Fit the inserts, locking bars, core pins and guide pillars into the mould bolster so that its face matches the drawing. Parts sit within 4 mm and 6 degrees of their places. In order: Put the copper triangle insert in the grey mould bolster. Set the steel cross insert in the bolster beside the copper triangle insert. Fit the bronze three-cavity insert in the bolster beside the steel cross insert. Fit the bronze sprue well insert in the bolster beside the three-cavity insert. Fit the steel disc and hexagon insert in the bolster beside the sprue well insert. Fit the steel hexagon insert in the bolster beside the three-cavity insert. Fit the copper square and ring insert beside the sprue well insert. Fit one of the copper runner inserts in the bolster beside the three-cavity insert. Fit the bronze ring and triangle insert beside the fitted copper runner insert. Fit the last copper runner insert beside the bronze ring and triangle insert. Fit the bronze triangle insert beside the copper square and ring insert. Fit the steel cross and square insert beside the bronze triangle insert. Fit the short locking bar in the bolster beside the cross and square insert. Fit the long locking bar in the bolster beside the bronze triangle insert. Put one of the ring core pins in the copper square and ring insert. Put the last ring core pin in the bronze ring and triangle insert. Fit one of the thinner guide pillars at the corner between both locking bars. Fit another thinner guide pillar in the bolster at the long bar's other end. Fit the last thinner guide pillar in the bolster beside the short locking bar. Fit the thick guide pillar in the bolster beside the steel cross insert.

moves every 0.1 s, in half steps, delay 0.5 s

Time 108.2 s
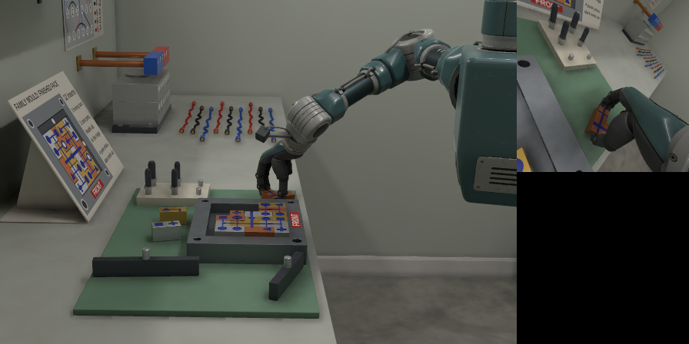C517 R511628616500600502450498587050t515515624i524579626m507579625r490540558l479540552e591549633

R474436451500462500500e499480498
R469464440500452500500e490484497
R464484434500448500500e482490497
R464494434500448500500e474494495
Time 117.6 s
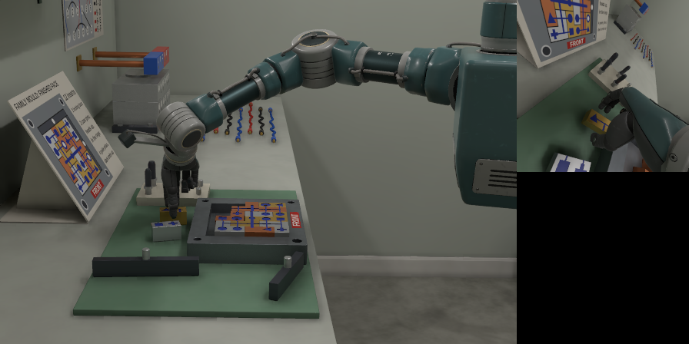C517 R457627587500600501487499599048t515515624i524578625m507578625r490540566l479539560e531548596

Rt500504500i500496500m500495500
Rt500505500i500496500m500495500
Rt500505500i500496500m500501500
Rt500505500i500496500m500501500
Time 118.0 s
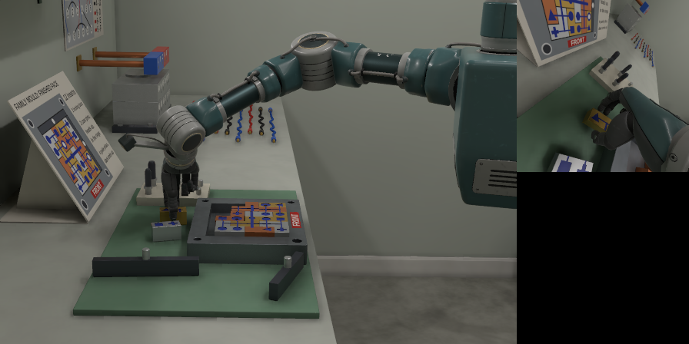C517 R457628587500600501487499599036t515520624i524571625m507571625r490540566l479539560e531549596

Rt500502500i500501500
Rt501510497i499496498m499493498r500500499l500500499
Rt502520494i498490497m499488496r500500497l500500497
Rt503527490i498485496m499485494
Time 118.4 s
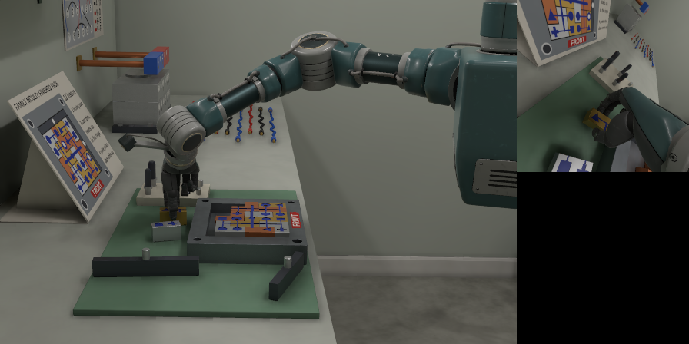C517 R457628587500600501487499599027t515525624i524567625m507566626r490540566l479539560e531549596

Rr500500497
Rt502527490r500500497l501501498
Rl501501498
Rr500500497l501501498
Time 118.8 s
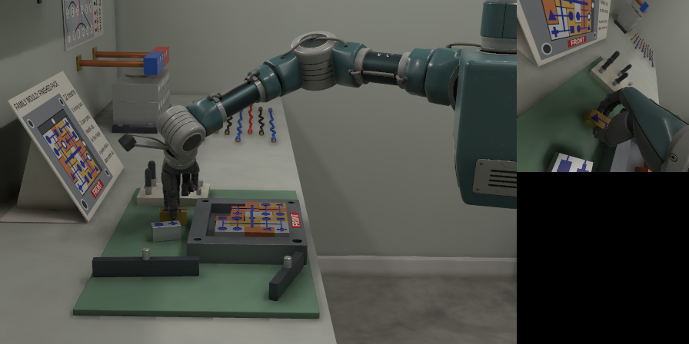C517 R457628586500600501487499599025t515527625i524567625m507567625r490540566l479539559e531549596

Rr500500497l500500498
hold
R502498501r500501497l500500498
R501498502
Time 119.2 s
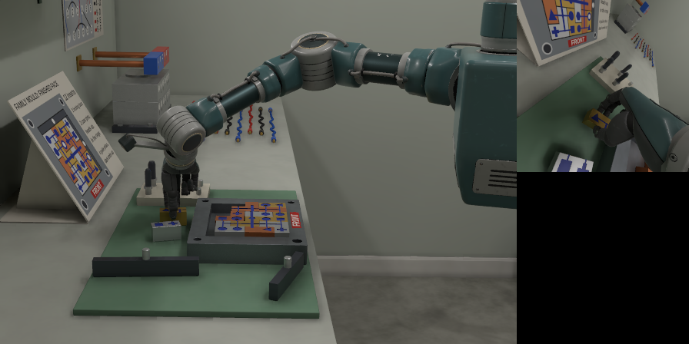C517 R457628586500600501487499599022t515528624i524565625m506565625r490540562l479540556e531549596

hold
Rr499501499l500501499
hold
hold
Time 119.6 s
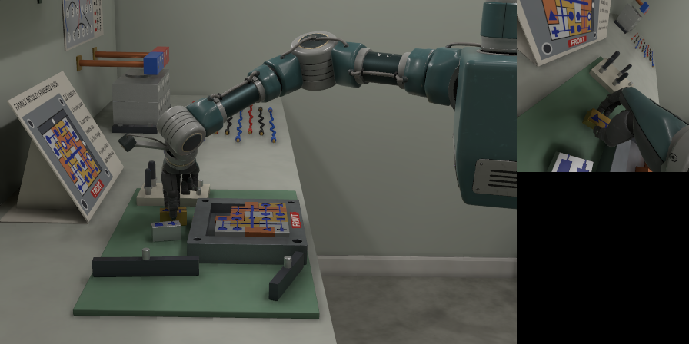C517 R457628586500600501487499599022t515528624i524565625m506565625r490540559l479540553e531549596

R501474496r500502499l500501499
R503450497500496500500
R510422492499484502500
R522412489500470500500e532444534
R531428484500454500500
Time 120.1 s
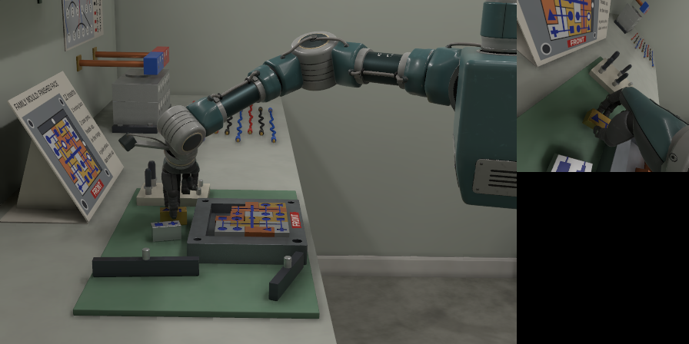C517 R457628587500600501487499599022t515528624i524565625m506565625r490541557l478541552e531549596

R537458479500440500500
R540486476500432500500
R539492478500432500500e558490551
R542498476500432500500e559490548
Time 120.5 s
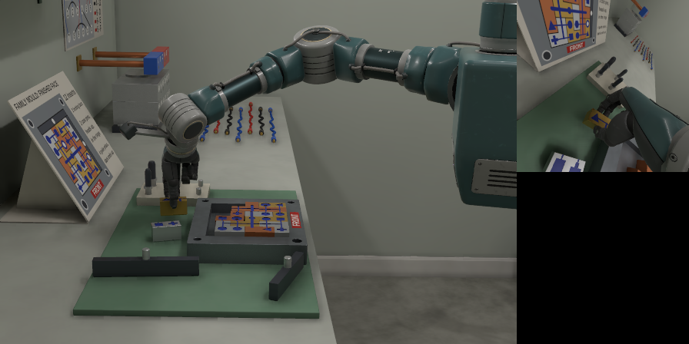C517 R458617586499600500480500598022t515528624i524565625m506565625r490543556l478542551e535541601

R542496476500432500500
R542498476500432500500
R539496478500432500500
R539500478500432500500e559506535
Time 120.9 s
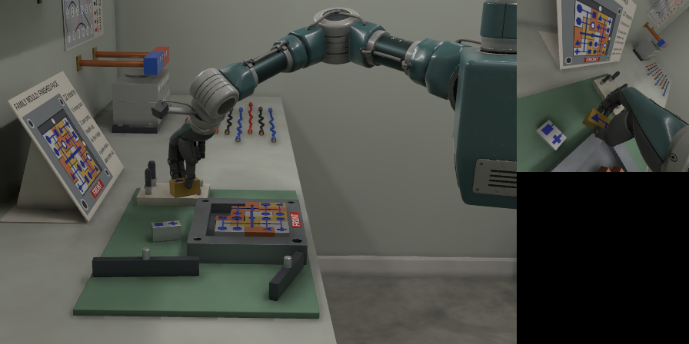C517 R465610583499600500441499581022t515528624i524565625m506565625r490543556l478542551e547537612

R537504477500436500500e554502529
R530512483498450501500e538504519
R518516488498468501500e523512513
R510510492500484500500e507510504
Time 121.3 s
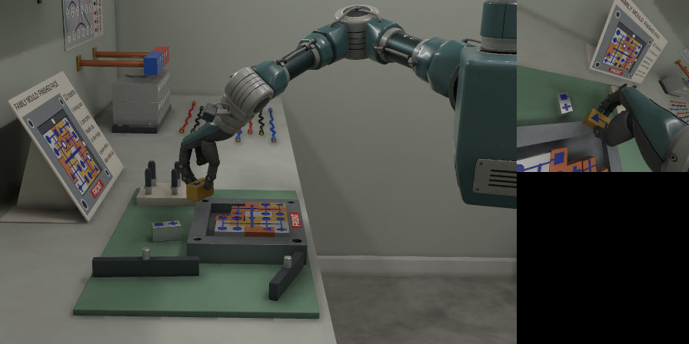C517 R473610579499600500413499549022t515528624i524565625m506565625r490543556l478542551e556536619

R504502495i498486495m500487495e500504500
hold
hold
hold
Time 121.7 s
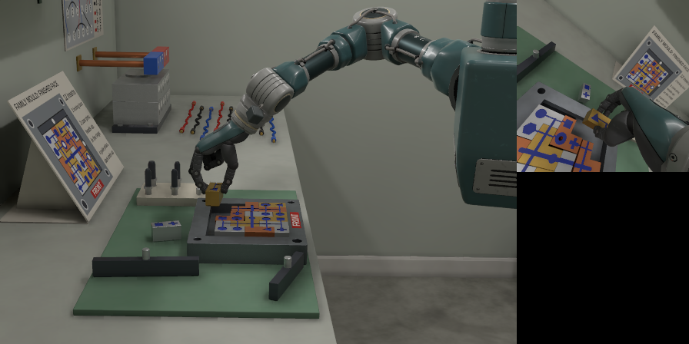C517 R480611575499600500400499507022t515528624i524565625m506565625r490543556l478542551e566537624

R503498497497500497500
R502504494495502496500
R502518494
R501532496
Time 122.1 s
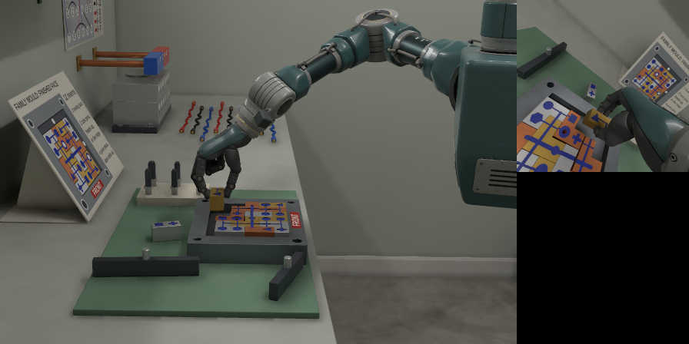C517 R480613575499600500400499500022t515528624i523565625m507565625r490543556l478542551e567538625

R503534497
R502526494
R502514492
R503506490
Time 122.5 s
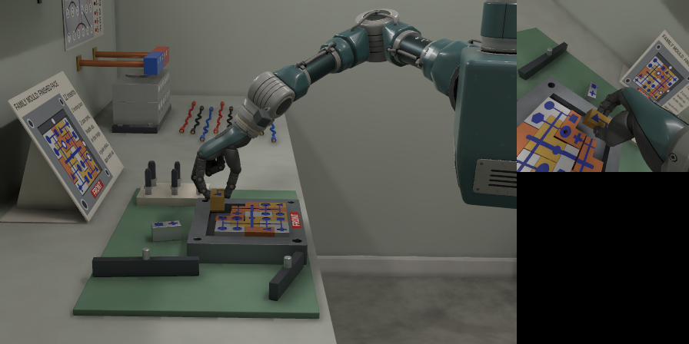C517 R481614575501600498400501501022t515528624i523565625m507565625r490543556l478542551e567538625

R502500492
R502498494
R502498494
hold
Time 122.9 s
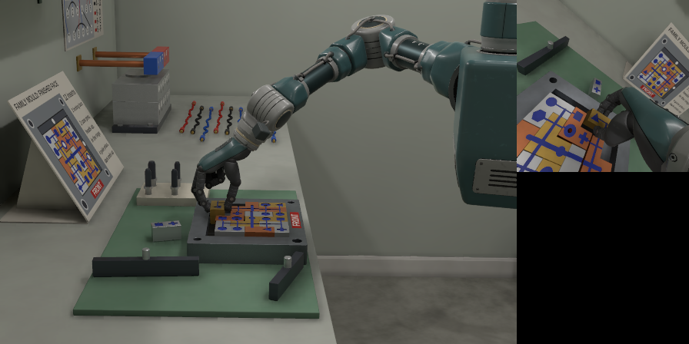C517 R481621574501600498400501501022t515528624i523565625m507565625r490543556l478542551e565542625

hold
hold
Rt505526490m499486494
hold
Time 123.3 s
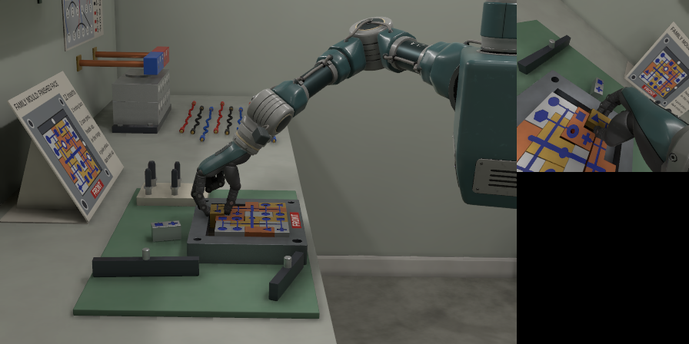C517 R481622573501600498400501501022t514528624i523565625m507565625r490543556l478542551e565543624

hold
R503500497t502514496i499493498m499493497
R505500497t499500500i500499500m500500501
Rt500499500i500501500m500501500
R502498499501500496500t500499500i500502500m500502500
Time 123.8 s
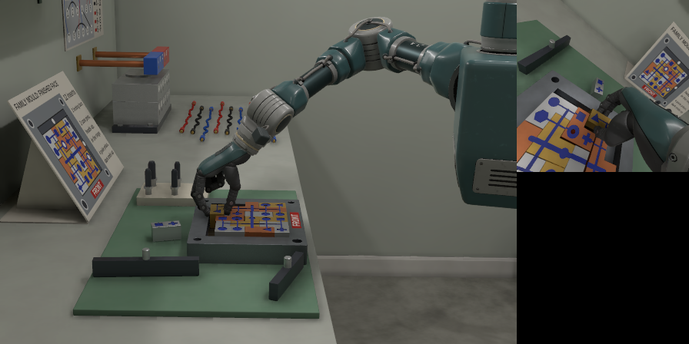C517 R481622573501600498400501501022t514528624i523565625m507565625r490543556l478542551e564543624

R498498499501500482500t500498500i500502500m500502500
R494494500503500468500t500497500i500502500m500503500e456466471
R492492500503500459500t500496500i500503500m500503500
R494494498502500461500
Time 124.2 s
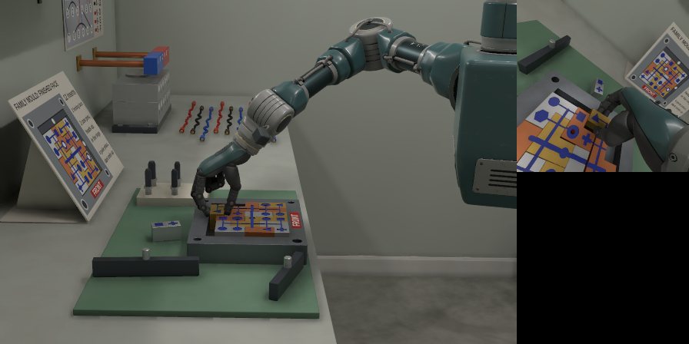C517 R481622573501600498400501501025t514527624i524566625m507566626r490543556l478542551e565543625

R509496496501500475500i500501500r500499502l500499501
R526498497i500501500
R532502498
R525504499m500499500r500500501l501500501
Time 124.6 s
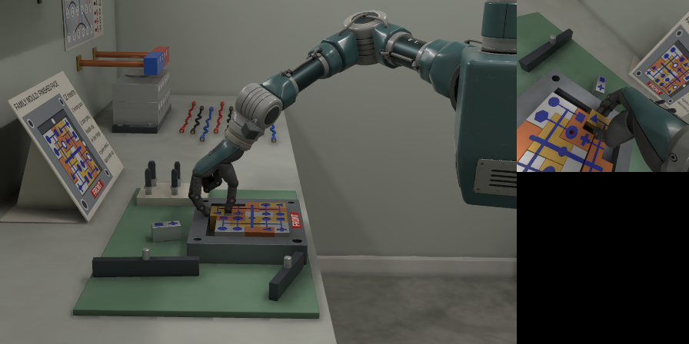C517 R480621573520598499402520501030t514524624i524569625m507569625r490543556l478542551e557537620

R513502497i500499500
Ri500498500m500498500
R499500498
R494500500
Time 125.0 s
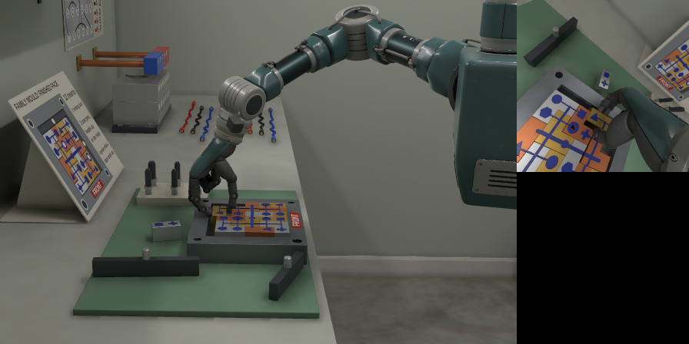C517 R483620573530595499405530501033t514523624i524571625m507571625r490542557l478541552e555536618

R494498500i500497499
hold
R499498496i499500500r500499503l500498502
Ri500501500r500498503l500498504
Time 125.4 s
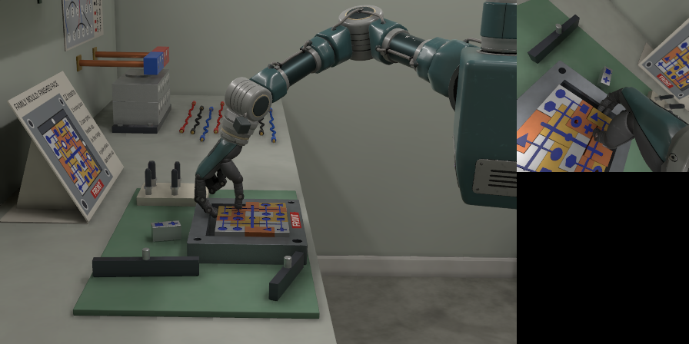C517 R485621573530595499405530501034t514523624i524571626m507572625r490542558l478542553e557537619

Rt501500500m500501500r500498503
Ri501501500r500498503l500499504
Rr500499503l501499502
Rl501500502
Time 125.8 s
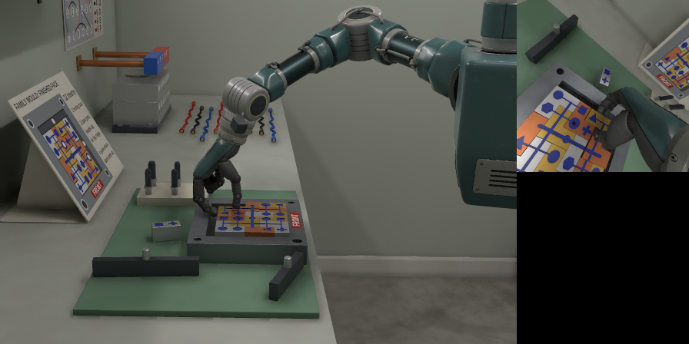C517 R484621574530595499405530501031t514523624i524568625m507570625r490542558l478541553e557537619

Rr500500502l501500502
hold
Rr500501501l500500501
Rr500501501
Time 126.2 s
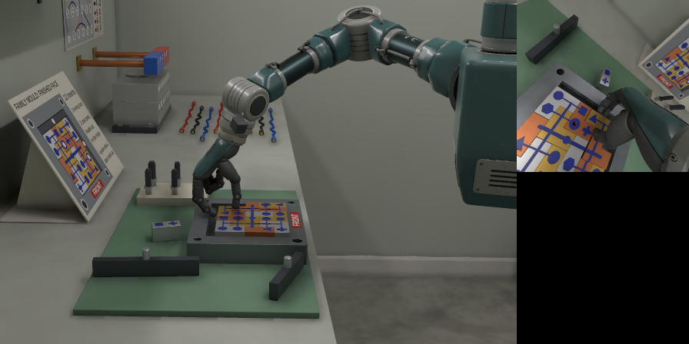C517 R484621574530595499405530501032t515523624i524569625m507570625r490540563l478539557e556537619

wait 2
R501480496t500494500i500507500m499506500
R499462496502504501500t500492500i500509500m499508500
R486460492509522505500e486470484
R472472488514542510500m500503500
R461484483515554513500
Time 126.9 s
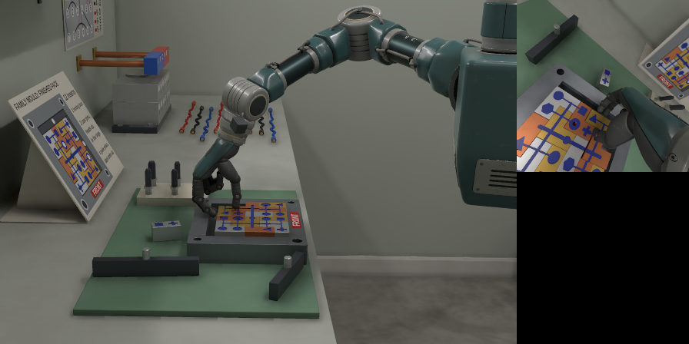C517 R484621573530595499405530501032t515523624i524570625m507571625r490540566l479539560e556537619

R459492484515558514500
R458498486515560514500
R458498486515560514500e443494445
R459498484513560514500e440496438
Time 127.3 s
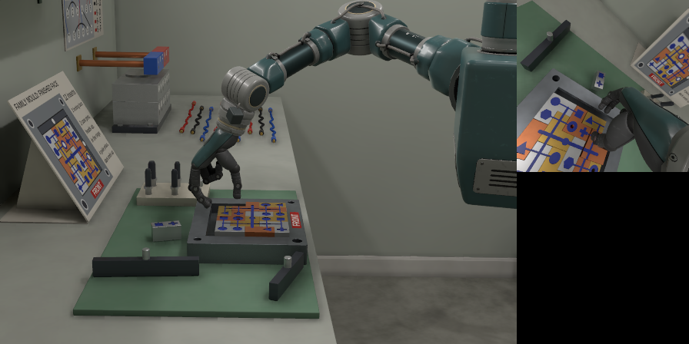C517 R482615573528596500405528512047t515516624i524578625m506578625r490540566l479539560e556534618

R457498484510562515500e444504439
R459500484508562517500e447512438
R459502484506560516500e451518439
R461510485505558514500e454526440
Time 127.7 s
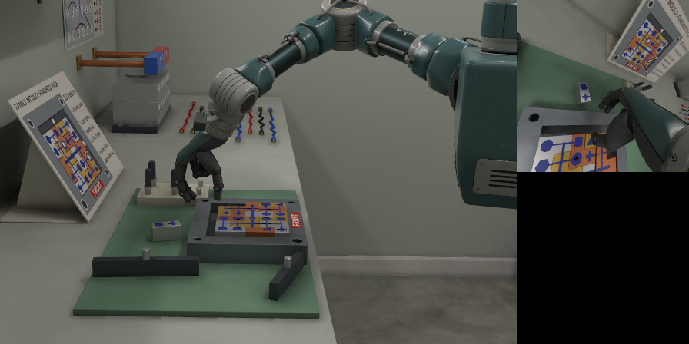C517 R472614570517599500419514556048t515515624i524579625m506578625r490540566l479539560e543530606

R464520486503552513500e458534443
R475530491502536509500
R489532495503520505500
R499522498
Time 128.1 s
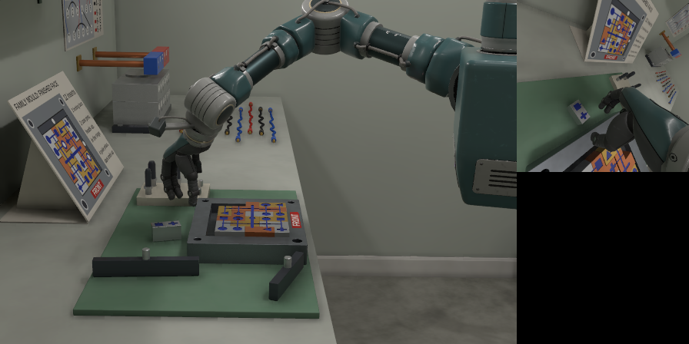C517 R463614567507600501445504583048t515515624i524579625m506578625r490540566l479539560e535531597

hold
R501498498499500502500
hold
hold
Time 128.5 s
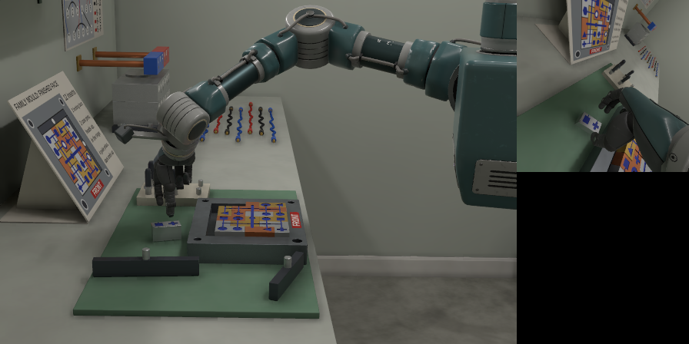C517 R456618565500600501473499596048t515515624i524579625m506578625r490540566l479539560e527536586

hold
R501514498t500506500i500495500m500495500
R499530498498498499500
R499538498m500495500
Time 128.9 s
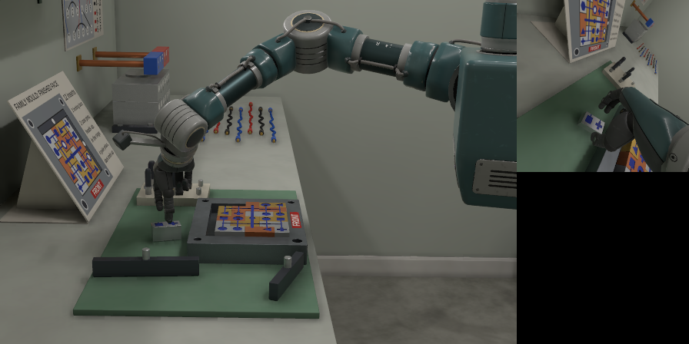C517 R456620565499600501475499597048t515515624i524579625m506578625r490540566l479539560e525538584

R501530498t500504500i500496500m500495500
R503518497t500503500i500496500m500495500
Rt500503500i500496500m500495500
Rt500503500i500496500m500495500
Rt500503500i500496500m500495500
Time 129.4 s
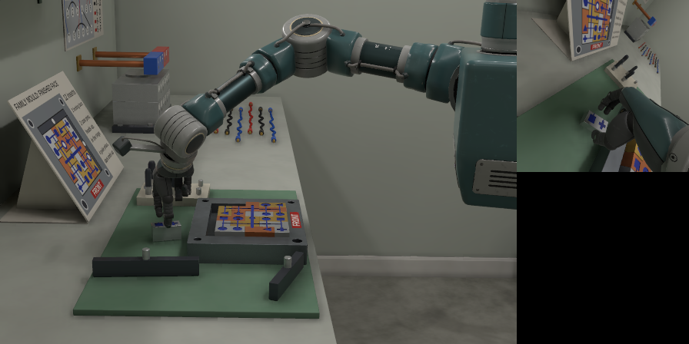C517 R456624565500600500475499597039t515520624i524575625m506574625r490540566l479539560e525540584

Rt500503500i500496500m500495499
Rt500504500i500496500m500500499
Rt500499500i500496500
Rt500501500i499500500m500499500
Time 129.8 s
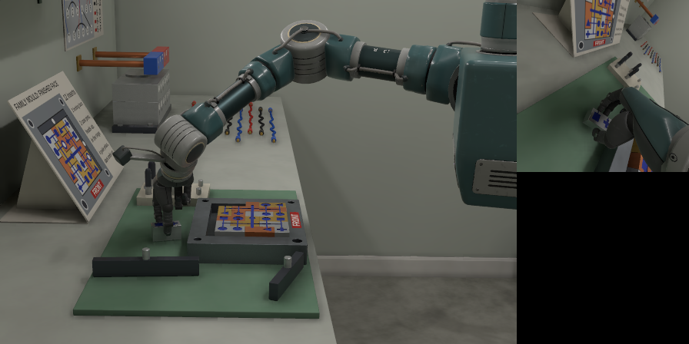C517 R456628565500600500475500597030t515524624i524570625m506568626r490540566l479539560e525543584

Rt501511498i499496499m500493499r500500499l500500499
Rt502522494i498491497m500488496r500500497l501500497
Rt503528490i498487496m499486494
Rr500500497
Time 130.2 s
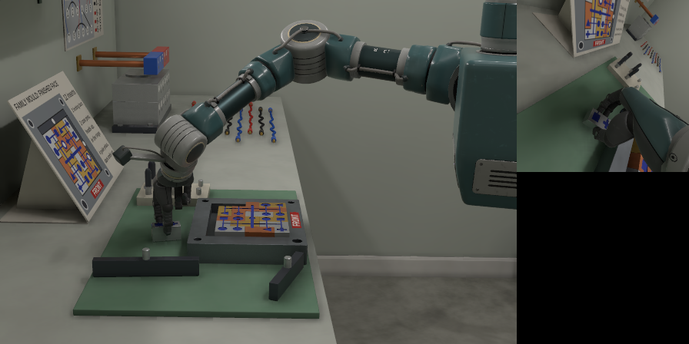C517 R456628565500600500475500597026t515526624i524566625m506566625r490540566l479539560e525543584

Rt502527490i499486496m499485494r500500497l501500497
hold
Rr500500497
Rr500500497l500500498
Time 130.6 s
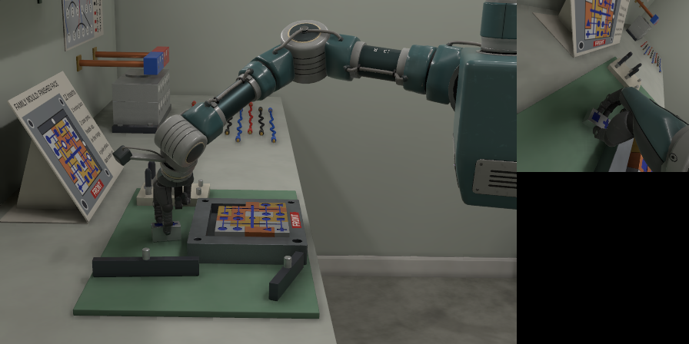C517 R456628565500600500474500597023t516527624i523565625m506565625r490540564l479539558e525543584

R502486499
R502466499
R504438501500492500500r499501498l500501499e511458511
R510414503500480500500
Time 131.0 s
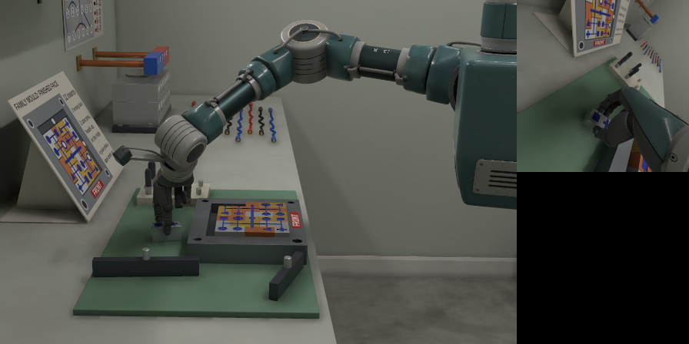C517 R456628565500600500474500597022t516528624i524565625m506564625r491540561l480539555e525543584

R519416507500462500500
R524444511500446500500r500501499l500501499
R527474516500436500500e554472567
R529490516500432500500e557482565
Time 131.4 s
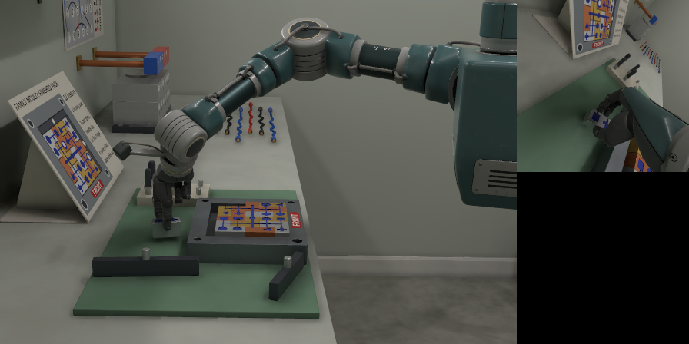C517 R456624565500600500474500597022t516528624i524565625m506564625r491540558l479539553e525542584

R529494516500430500500r500502499l500501499e560490567
R529496514500430500500e563498565
R527496514500430500500e564502561
R529498514500430500500e566520562
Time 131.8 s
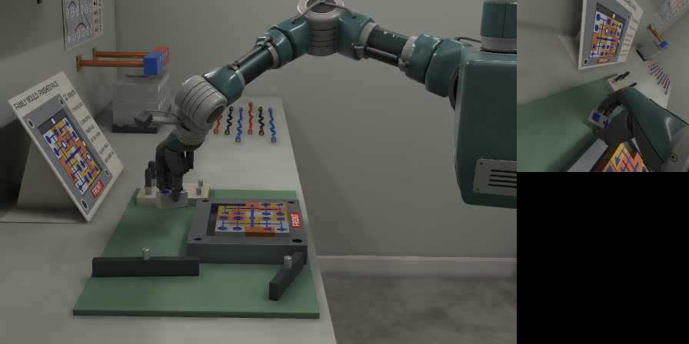C517 R460610568500600500442500581022t516528624i524565625m506564625r490541557l478541552e535530597

R527496516500430500500e566532560
R529496516500430500500e563526551
R527496516498430499500e552512535
R527496516498432499500
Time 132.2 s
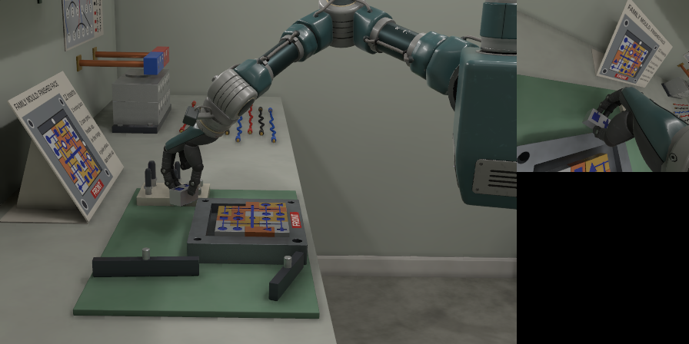C517 R465610571500600500413500549022t515528624i524565625m506564625r490543556l478542551e544528607

R525496515500434500500
R523494515501436502500e536542527
R525496513499434502500e529566524
R527498516500432500500e522564518
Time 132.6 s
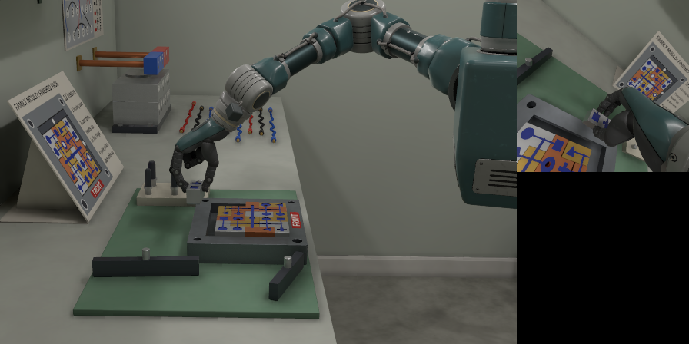C517 R470610575500600501400500501022t515528624i524565625m506564625r490543556l478542551e558532619

R529496516500430500500
R527496514500428500500
R527496514500428500500
R527496514500428500500
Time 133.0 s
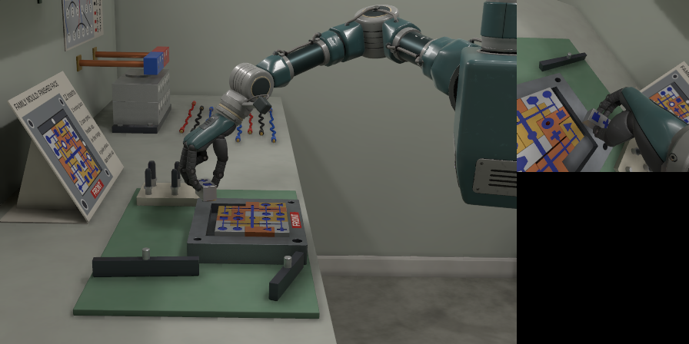C517 R476610579501600500413501451022t515528624i524565625m506564625r490543556l478542551e568540626

R527498516500430500500e474512489
R527502514500430500500e468512487
R525506513500438500500e468512487
R520514510500452500500e474510489
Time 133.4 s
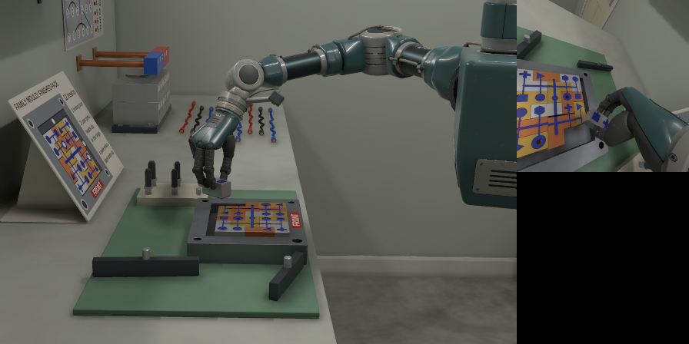C517 R481610583501600500441501419022t515528624i524565625m506564625r490543556l478542551e569547627

R513516506502470501500
R506510500502486501500
Rt501527490i498487496
hold
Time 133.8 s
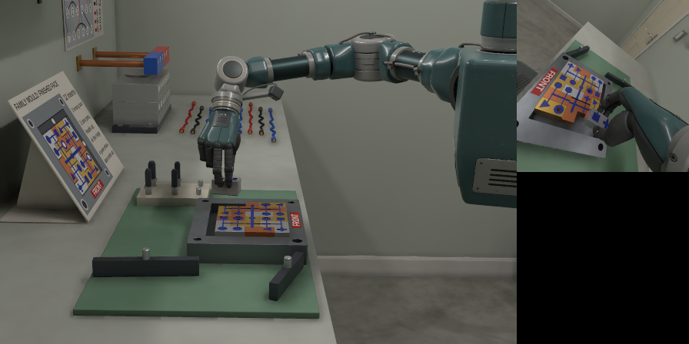C517 R487611587501600500491500400022t515528624i524565625m506564625r490543556l478542551e564551625

hold
hold
R501498496502504499500
R501504496505508497500
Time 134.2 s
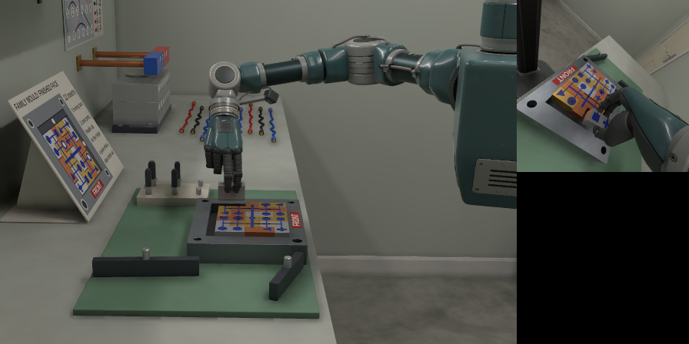C517 R488614588501600500505500400022t515528624i524565625m506564625r490543556l478542551e562552624

R501516496504508499500
R501528498
R502530499
R503524497
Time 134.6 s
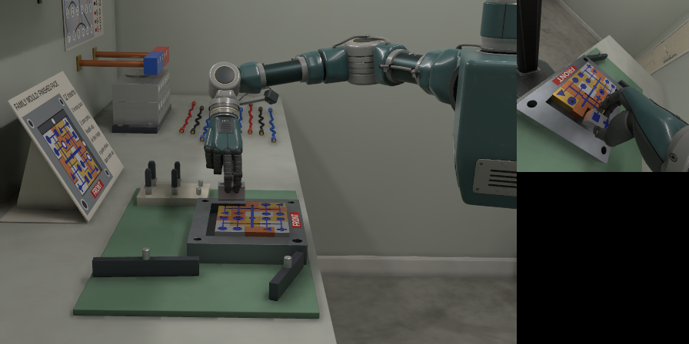C517 R488614588501600501504501400022t515528624i524565625m506564625r490543556l478542551e562552624

R505514495
R507506496
hold
R504498499
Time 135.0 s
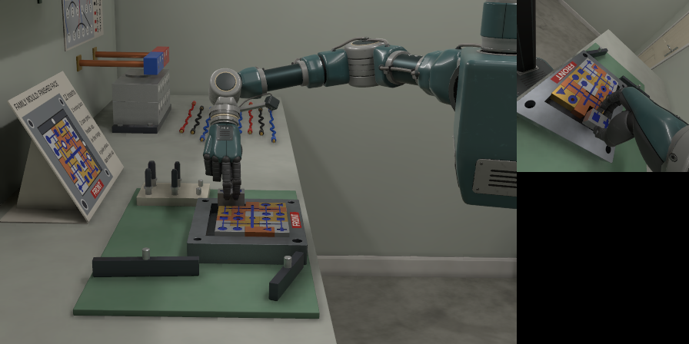C517 R488618588502600502501502400022t515528624i524565625m506564625r490543556l478542551e562553624

hold
R502498499
hold
hold
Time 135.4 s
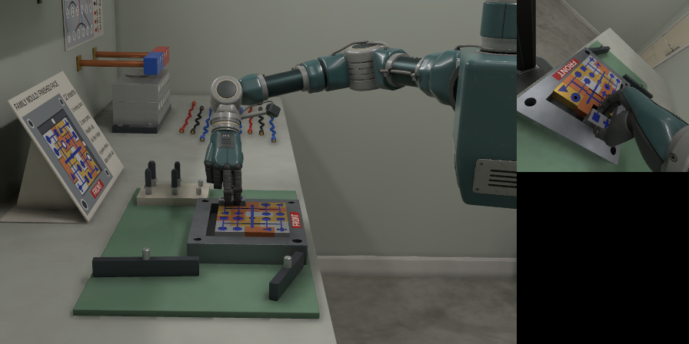C517 R489621587502600502501502400022t515528624i524565625m506564625r490543556l478542551e562555624

Rm499484493
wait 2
R502498499t501514496i499494498m500492497
Rt500501500i501500500m501500500
Rt500499500i500501500m501501500
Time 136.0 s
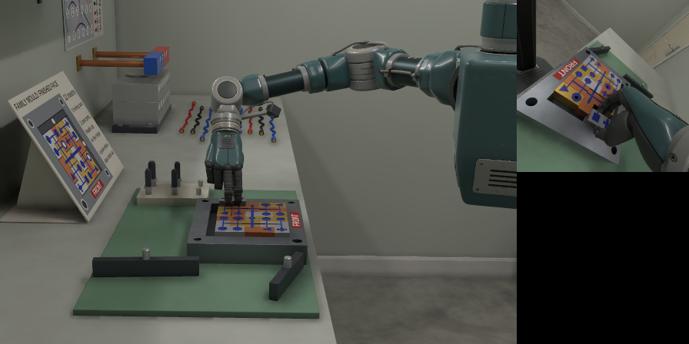C517 R489622588502600502501502400022t515528624i524565625m506564625r490543556l478542551e562555624

R501498498496500499500t500499500i500502500m500502500
R500496500481500501500t500499500i500502500m500503500
R500496506465502501500t500498500i500503500m500503500
R501496511454504502500t500497499i500503500m500503500e504534499
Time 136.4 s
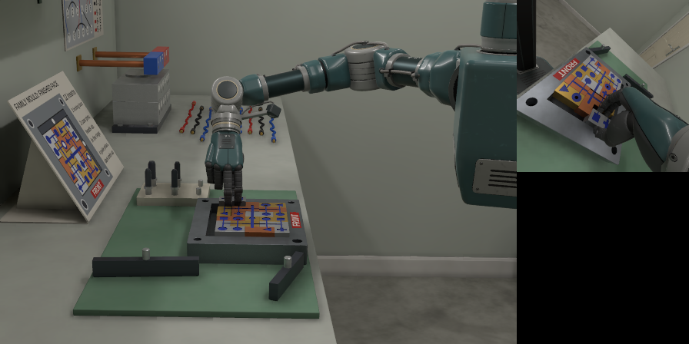C517 R489622588502600502501502400022t515527624i524565625m505564625r490543556l478542551e562555624

R500498506456504502500m500503500e501534496
R501498490471502500500t500499500r500499502l500499501
R501500473
R503502468
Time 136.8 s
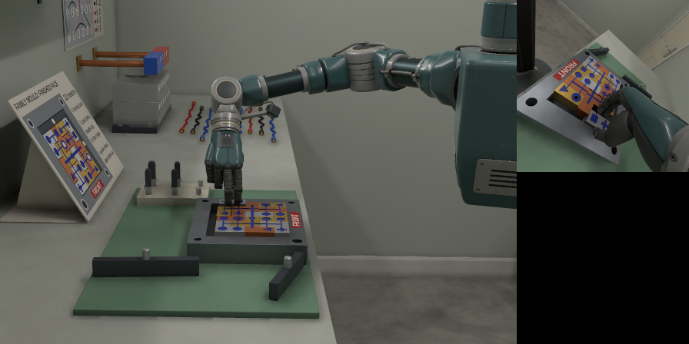C517 R489621588502600497501497400027t515525625i524567625m506567626r490543556l478542551e562556624

R504506472r500500502l500500501
R503506482t501503500l501500501
Rl501500501
R499498502t501504500r500500502l500500502
